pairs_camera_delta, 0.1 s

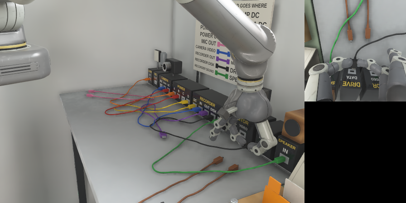R 258 124 725, 11 90 42, -50 -32 80, 11, tips 0 -19 157, 30 100 175, 0 15 159, -30 97 176. Base. Camera 1267, 0 -94 -34

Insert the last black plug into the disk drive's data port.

position x=+12 y=+8 z=+7 rotation rx=-0.5 ry=+0.2 rz=-0.4 grip=-11 thumb thumb_x=+0 thumb_y=+10 thumb_z=-5 index index_x=+0 index_y=+0 index_z=+0 middle middle_x=+0 middle_y=-17 middle_z=-9 ring ring_x=+0 ring_y=+0 ring_z=+0 | base forward=+0 left=+0 turn_left=+0.0
